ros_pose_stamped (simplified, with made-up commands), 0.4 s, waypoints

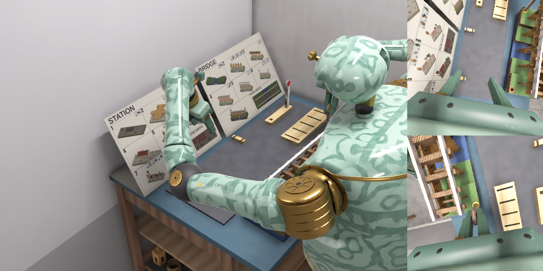R 351 -392 166, -3 21 -98, 100 -4 -4, 11. L 569 0 234, -2 -42 -91, -100 4 0, 62. Base. Camera -224 847 1037, 55 -59 -59, -75 -65 -5
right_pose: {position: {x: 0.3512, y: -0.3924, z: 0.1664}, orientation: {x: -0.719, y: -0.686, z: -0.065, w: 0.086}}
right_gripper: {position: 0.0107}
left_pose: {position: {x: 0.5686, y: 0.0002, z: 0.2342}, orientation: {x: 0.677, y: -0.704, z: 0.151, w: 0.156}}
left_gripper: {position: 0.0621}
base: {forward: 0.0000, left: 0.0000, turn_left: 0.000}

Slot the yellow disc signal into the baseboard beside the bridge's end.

right_pose: {position: {x: 0.3445, y: -0.3917, z: 0.1628}, orientation: {x: -0.718, y: -0.689, z: -0.079, w: 0.069}}
right_gripper: {position: 0.0071}
left_pose: {position: {x: 0.5687, y: 0.0002, z: 0.2342}, orientation: {x: 0.677, y: -0.704, z: 0.150, w: 0.155}}
